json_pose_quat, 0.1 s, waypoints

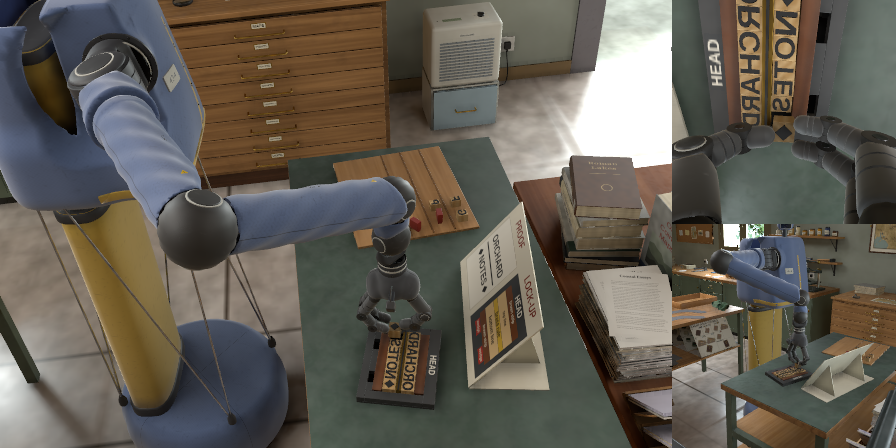R 632 -483 49, 0 0 -100, -98 18 0, 19, tips 0 -22 158, 15 20 160, -15 20 160. Camera 592 -1601 1289, -5 77 -64, 100 0 -7
{"arm": {"position": [0.632, -0.483, 0.049], "rotation": [0.001, -0.641, 0.767, 0.000], "gripper": 0.019, "thumb": [0.000, -0.022, 0.158], "index": [0.015, 0.020, 0.160], "middle": [-0.015, 0.020, 0.160]}}

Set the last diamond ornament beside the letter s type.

{"arm": {"position": [0.635, -0.491, 0.044], "gripper": 0.004, "thumb": [0.000, -0.020, 0.157], "index": [0.015, 0.018, 0.159], "middle": [-0.015, 0.018, 0.159]}}
